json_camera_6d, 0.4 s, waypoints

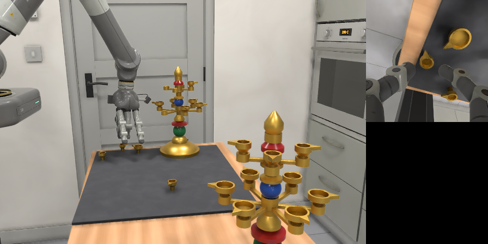R -228 50 1296, -10 98 19, 44 22 -87, 35, tips 0 -30 175, 30 124 157, 0 28 178, -30 125 157. Base. Camera 438, -2 -97 -25
{"arm": {"position": [-0.228, 0.050, 1.296], "rotation": [0.894, -0.001, 0.448, 0.437, 0.216, -0.873], "gripper": 0.035, "thumb": [0.000, -0.030, 0.175], "index": [0.030, 0.124, 0.157], "middle": [0.000, 0.028, 0.178], "ring": [-0.030, 0.125, 0.157]}, "base": [0.000, 0.000, 0.000]}

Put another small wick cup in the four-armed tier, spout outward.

{"arm": {"position": [-0.231, 0.078, 1.300], "rotation": [0.891, -0.003, 0.454, 0.444, 0.215, -0.870], "gripper": 0.027, "thumb": [0.000, -0.026, 0.176], "index": [0.030, 0.125, 0.157], "middle": [0.000, 0.023, 0.178], "ring": [-0.030, 0.125, 0.156]}, "base": [0.000, 0.000, 0.000]}
